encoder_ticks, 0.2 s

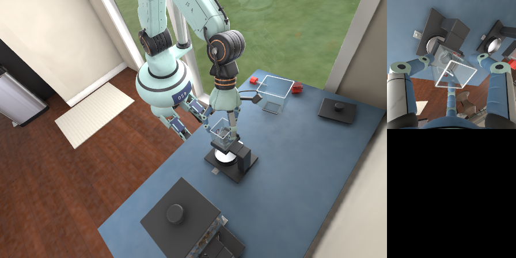R joints 12 16 101 -22 43 93, 486 -179 179, 13 -33 -93, -2 -94 33, 78, tips 0 -46 146, 40 24 147, -42 24 147. Torso joints 175. Base. Camera 747 -443 686, -54 32 -78, 71 67 -22
2184,2235,3194,1793,2533,3111,78,0,-46,146,40,24,147,-42,24,147,175,0,0,2048

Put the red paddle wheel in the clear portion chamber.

2184,2235,3194,1793,2533,3111,77,0,-46,146,40,23,147,-40,23,147,175,0,0,2048
